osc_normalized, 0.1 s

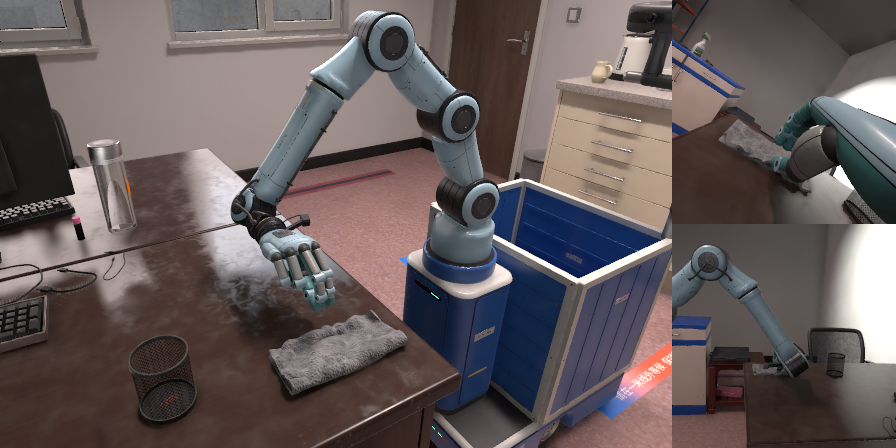R 789 173 58, -1 67 -74, -2 74 67, 18, tips 18 38 148, 28 73 149, 8 73 149, -12 48 79, -25 47 70. Camera 1109 771 558, -46 -77 -45, -86 51 0

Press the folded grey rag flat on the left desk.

[0.013, -0.001, 0.069, -0.112, 0.005, -0.012, 0.70, 0.000, 0.000, 0.000, 0.000, 0.000, 0.000, 0.000, 0.000, 0.000, 0.000, 0.000, 0.000, 0.000, 0.000, 0.000]
